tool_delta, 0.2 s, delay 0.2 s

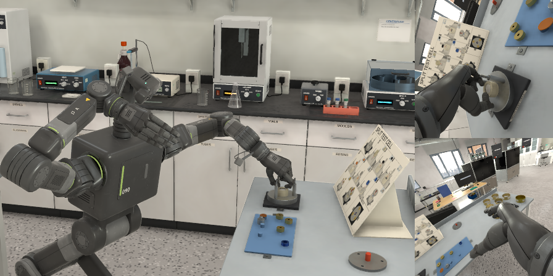R -101 446 1505, 79 58 21, 34 -13 -93, 96, tips 15 -12 123, 21 106 124, 4 106 125, -13 107 122, -28 104 102. L 285 765 1906, 33 92 22, -77 12 63, 9, tips 18 -29 106, 18 -63 108, 6 -44 67, -10 -42 60, -22 -40 54. Base. Camera 819, 0 29 96, 100 -1 0

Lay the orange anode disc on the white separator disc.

L500500500500500500504t499502500i499495500m500500507r500501504l500500503
